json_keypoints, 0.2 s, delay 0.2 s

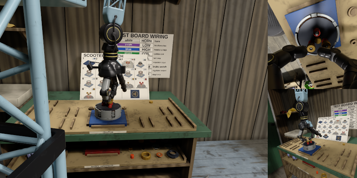R 513 -78 117, 1 0 -100, 100 -7 1, 20, tips 0 -23 158, 30 124 157, 0 21 161, -30 124 157. Camera -281 -303 405, 95 15 -28, 16 -99 4
{"arm": {"points": [512.2, -78.4, 237.1, 493.1, -76.7, 116.9, 533.1, -79.5, 117.2], "thumb": [0.0, -22.7, 158.2], "index": [30.3, 124.4, 157.2], "middle": [0.0, 20.7, 160.6], "ring": [-30.3, 124.2, 157.3]}}

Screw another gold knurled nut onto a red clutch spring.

{"arm": {"points": [512.3, -77.0, 236.7, 500.1, -92.6, 116.7, 525.1, -60.8, 116.8], "thumb": [0.0, -22.5, 158.3], "index": [30.3, 124.3, 157.3], "middle": [0.0, 20.8, 160.5], "ring": [-30.3, 124.4, 157.8]}}
